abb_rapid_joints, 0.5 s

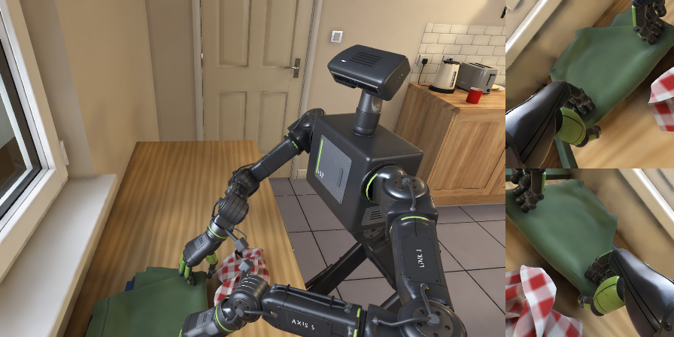R joints 51 2 -60 92 17 -95 56, 492 71 862, -5 -1 -100, 99 11 -5, 31, tips 15 24 125, 21 70 125, 4 70 126, -13 70 122, -27 72 109. L joints 77 61 -89 102 67 -49 25, 517 264 863, -5 2 -100, -92 38 5, 30, tips 15 -25 125, 21 -70 126, 4 -70 125, -13 -70 122, -28 -72 109. Torso joints 397. Base. Camera 576 680 1574, -28 -81 -51, -95 30 5
T_ROB_R: MoveAbsJ [50.6,1.6,-60.3,92.0,17.0,-95.4,56.4], vmax, fine, tool0;
T_ROB_R: g_MoveTo 30.9;
T_ROB_R: Set_thumb [14.9,23.9,124.6];
T_ROB_R: Set_index [21.2,70.1,125.2];
T_ROB_R: Set_middle [3.9,69.6,125.6];
T_ROB_R: Set_ring [-12.7,70.1,121.7];
T_ROB_R: Set_little [-27.1,72.3,109.0];
T_ROB_L: MoveAbsJ [76.7,61.5,-89.4,102.3,67.1,-48.9,25.3], vmax, fine, tool0;
T_ROB_L: g_MoveTo 29.6;
T_ROB_L: Set_thumb [14.6,-25.0,124.6];
T_ROB_L: Set_index [20.9,-69.5,125.8];
T_ROB_L: Set_middle [4.2,-69.5,125.4];
T_ROB_L: Set_ring [-12.5,-69.9,121.8];
T_ROB_L: Set_little [-27.6,-71.7,109.2];
Set_torso [396.9];
Set_base [0.0,0.0,0.0];

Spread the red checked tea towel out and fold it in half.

T_ROB_R: MoveAbsJ [51.6,1.1,-60.7,95.8,18.5,-100.3,58.3], vmax, fine, tool0;
T_ROB_R: g_MoveTo 36.9;
T_ROB_R: Set_thumb [14.8,20.2,124.6];
T_ROB_R: Set_index [21.2,72.7,125.2];
T_ROB_R: Set_middle [3.8,72.8,125.6];
T_ROB_R: Set_ring [-12.8,73.6,121.7];
T_ROB_R: Set_little [-27.1,75.8,109.0];
T_ROB_L: MoveAbsJ [77.9,64.7,-88.5,107.4,67.6,-51.7,26.4], vmax, fine, tool0;
T_ROB_L: g_MoveTo 36.6;
T_ROB_L: Set_thumb [14.6,-21.2,124.6];
T_ROB_L: Set_index [20.9,-72.4,125.6];
T_ROB_L: Set_middle [4.1,-73.3,125.3];
T_ROB_L: Set_ring [-12.5,-74.0,121.9];
T_ROB_L: Set_little [-27.7,-76.0,109.2];
